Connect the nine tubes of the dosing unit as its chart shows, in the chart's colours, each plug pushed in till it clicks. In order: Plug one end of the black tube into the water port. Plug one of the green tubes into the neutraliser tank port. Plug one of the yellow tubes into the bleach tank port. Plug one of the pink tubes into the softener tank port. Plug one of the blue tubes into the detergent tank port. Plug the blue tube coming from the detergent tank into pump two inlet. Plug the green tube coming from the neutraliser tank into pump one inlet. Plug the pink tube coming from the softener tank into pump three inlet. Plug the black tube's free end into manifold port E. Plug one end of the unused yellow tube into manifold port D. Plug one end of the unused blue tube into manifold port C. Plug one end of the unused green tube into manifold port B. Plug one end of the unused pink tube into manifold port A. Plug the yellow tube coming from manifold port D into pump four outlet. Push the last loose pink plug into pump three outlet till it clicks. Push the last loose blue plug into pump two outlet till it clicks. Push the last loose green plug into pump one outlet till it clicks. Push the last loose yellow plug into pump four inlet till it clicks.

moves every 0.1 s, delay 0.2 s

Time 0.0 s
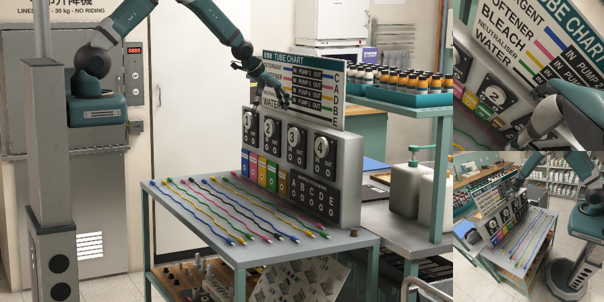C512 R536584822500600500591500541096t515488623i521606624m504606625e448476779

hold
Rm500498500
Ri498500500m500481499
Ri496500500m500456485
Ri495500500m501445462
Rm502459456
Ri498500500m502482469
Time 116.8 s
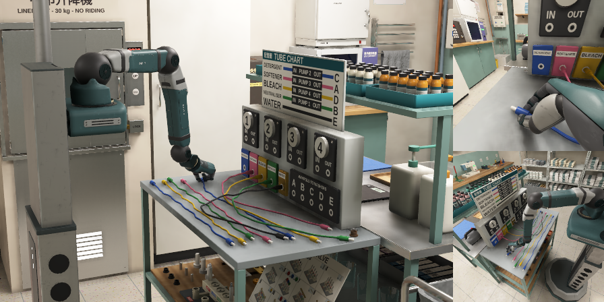C512 R474667883484577562597500525001t517535623i516560624m507544570e444542825

Ri504478491m500500497
R500498500500500500500
R500497500t500516494i501484494m500500497
R500496500t499508497i500491497m500500497
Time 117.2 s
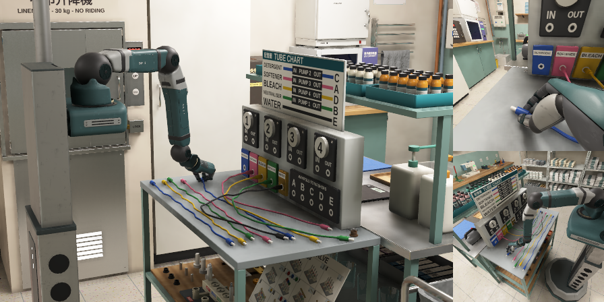C512 R473667883484577561597500525001t517536623i517560624m507544566e444542825

R500496499t500507498i501492498m500501498
R500496499m500501499
R500498500t501510497i502490497
hold
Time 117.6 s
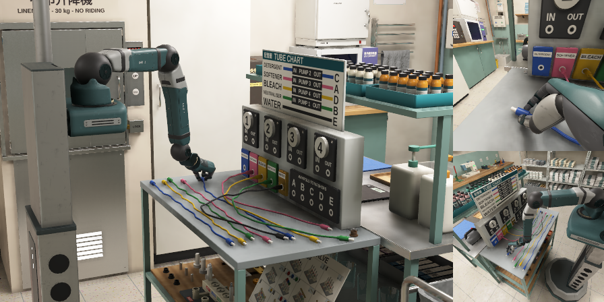C512 R473665882484577561597500525003t516535623i516561625m507544563e444540825

hold
R500490497
R501479494500502501500
R501467490502504504500
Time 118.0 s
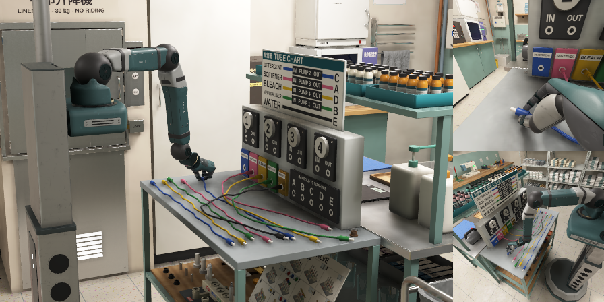C512 R473664882484577561597500525003t516535623i516561625m507545563e444539825

R502462489503508507500
R503465490506514514500t501512496i501488496
R504473493509519520500t502515495i502485495
R504482496511523523500t503517494i503483494
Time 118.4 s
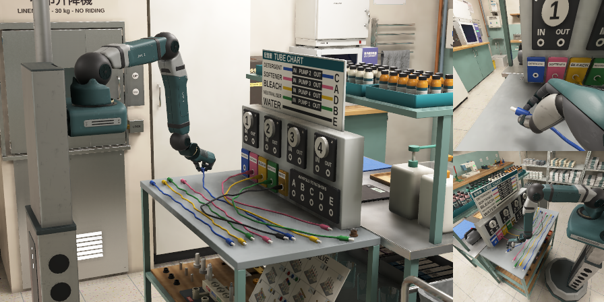C512 R474649878483572567598510514003t516535623i516561625m507545563e444524822

R504488498512525525500t502514495i502486495
R504491498512526526500t502511496i501488496m500501499
R504491498511526525500t502514495i501486495
R504491499511527525500t502513496i502487496
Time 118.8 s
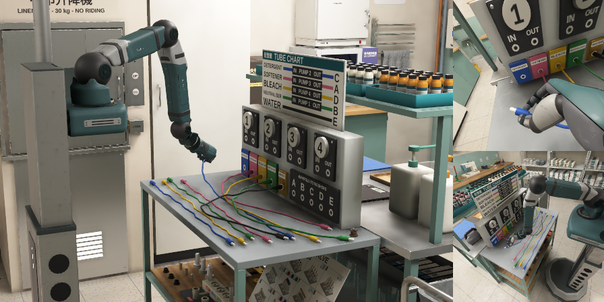C512 R476643878486557581591540488002t516536623i516560625m507545563e444518820

R504490500511528525500t503511497i502488496
R503490500510528524500t503510497i502490496
R505492500509527523500i502489496
R513503504507524519500m500500501
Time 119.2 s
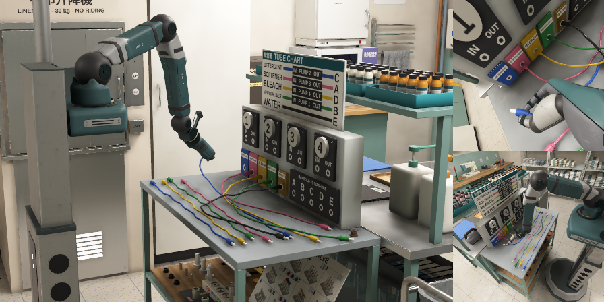C512 R478639878502541591561572466003t515536623i516561625m507546562e442513820

R523514509504519514500
R529524511501511508500
R531529512499505502500t503513496i502486496
R530529511498501500500t503515494i502484494
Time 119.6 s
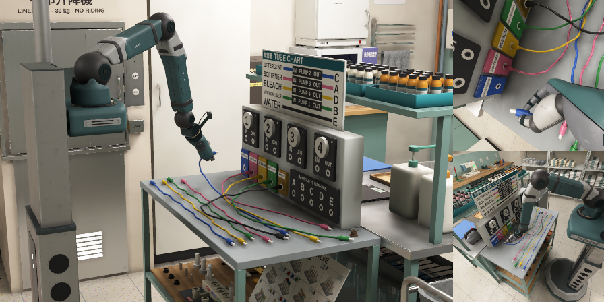C512 R487642881523536590528586458003t516536623i516561625m507546563e444518820

R529526510498500499500t504518493i503481492
R526520509498500499500t504520492i504479491
R522514507t504523491i504477490
R519509506499500499500t504524490i504476489
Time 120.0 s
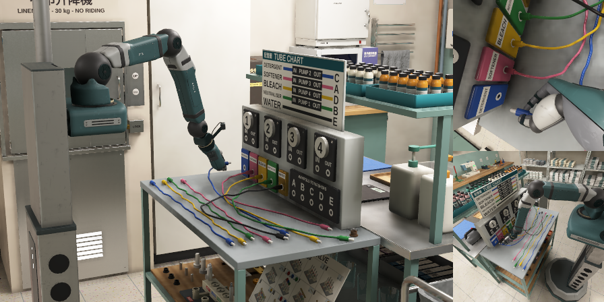C512 R497653886524538589528585456002t516536623i516560625m507546563e448532821

R516506505t504521492i500478490
R510503503t505513496i496484494m500500499
Rt506508497i497489496
Rt507508497
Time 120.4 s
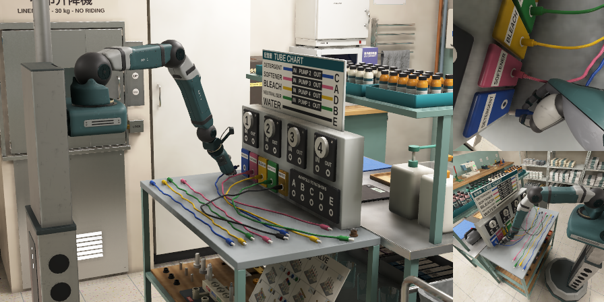C512 R504656889524539589529584455000t514537623i523560625m507546563e450538820

Ri499489496
Ri501490497
Rt497506499i501496499m500500501
Rt496507498i501494498
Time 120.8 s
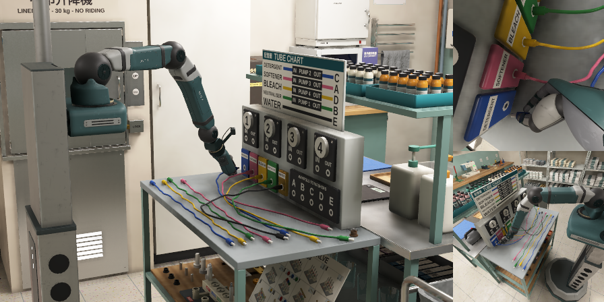C512 R505657889524539589529584455000t521542622i517553622m507545562e450538820

Rt495496503i499503503m499498512
Rt497497503
Rt498499502i500501502
Rt499500500i500499500m500500502
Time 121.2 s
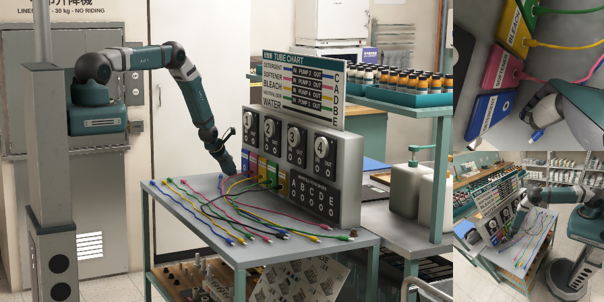C512 R505656889524539589529584455000t516540624i516556625m506543571e450538820

R500500500499497498500t499489500i499509500m500500501
R499500500498493495500
R497500500496488492500t500490500
R496500499495485489500
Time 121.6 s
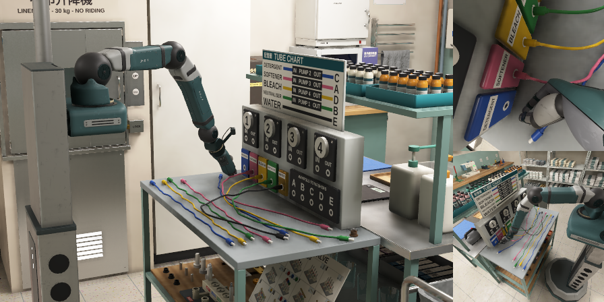C512 R505657889523540589532583455001t515535625i516559626m506543574e450538820

R495500499495483487500
R495501500494482486500
R495500501494482486500
R495500500493482486500
